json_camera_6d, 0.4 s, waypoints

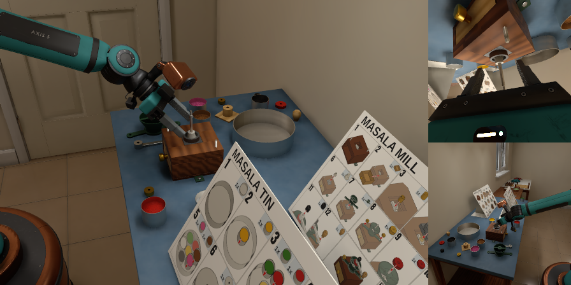R -80 -49 1137, 70 66 28, 21 -56 80, 71. Camera 747, 1 -81 -58
{"arm": {"position": [-0.080, -0.049, 1.137], "rotation": [-0.684, 0.500, 0.531, 0.208, -0.565, 0.799], "gripper": 0.071}}

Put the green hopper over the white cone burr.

{"arm": {"position": [-0.121, -0.085, 1.142], "rotation": [-0.703, 0.544, 0.457, 0.073, -0.584, 0.809], "gripper": 0.104}}
